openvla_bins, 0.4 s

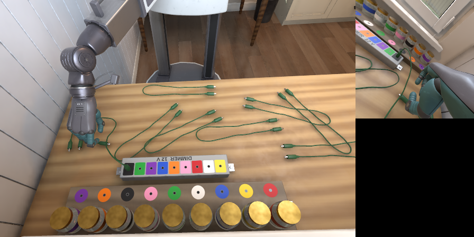R -241 58 606, 4 62 79, -3 79 -62, 7, tips 17 29 105, 18 66 105, 7 36 87, -8 31 78, -18 32 70. Base. Camera 582, -5 -56 -83

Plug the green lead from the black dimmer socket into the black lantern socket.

106 124 146 135 179 114 19 128 128 128 128 128 128 128 128 128 128 128 128 128 128 128 128 128 128
